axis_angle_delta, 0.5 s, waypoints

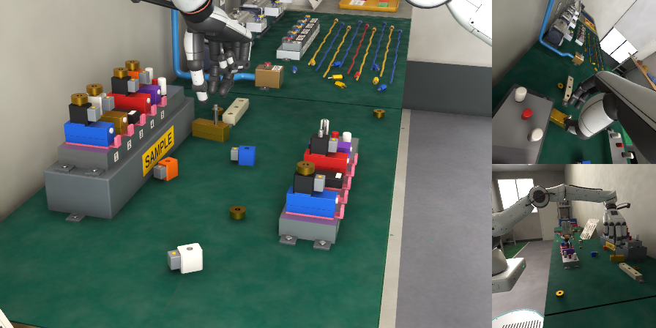R 762 -47 103, -1 0 -100, -20 -98 0, 38, tips 21 37 176, 34 96 178, 9 96 178, -14 57 94, -30 55 84. Base. Camera 350 1157 517, 24 -88 -41, -96 -27 2

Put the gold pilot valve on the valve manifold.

position: 0.0 -0.1 -7.4; rotation: 0.04 -0.99 0.11 0.9; gripper: 3.8; thumb: 0.0 0.0 0.0; index: 0.0 0.0 0.0; middle: 0.0 0.0 0.0; ring: 0.0 0.0 0.0; little: 0.0 0.0 0.0
base: 0.0 0.0 0.0
